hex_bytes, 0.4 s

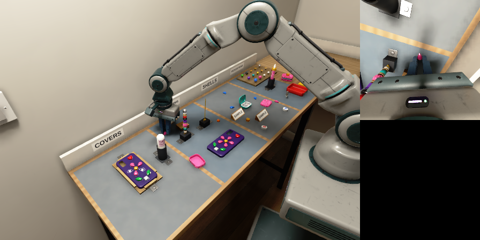R -79 590 706, 0 100 0, -92 0 40, 13. Base. Camera 611, -2 61 79, 100 4 0

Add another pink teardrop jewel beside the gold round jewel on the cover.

9949965BC7F8800AEFE92800800800
